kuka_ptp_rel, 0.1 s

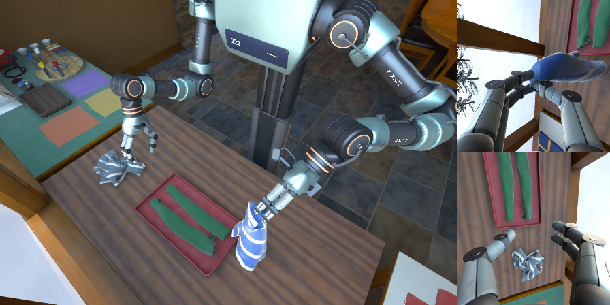R joints 14 -3 109 9 -106 3, 525 -174 1101, 27 20 -94, 96 -1 28, 60, tips 0 -39 146, 12 38 147, -12 38 147. L joints -5 64 132 52 -58 34, 512 295 1240, 69 -27 -67, -70 1 -72, 0, tips 0 4 142, 12 -7 145, -12 -4 144. Torso joints 931. Base. Camera 726 361 1724, -49 -38 -78, -61 79 0

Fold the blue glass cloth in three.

R: GRIP(59.7)
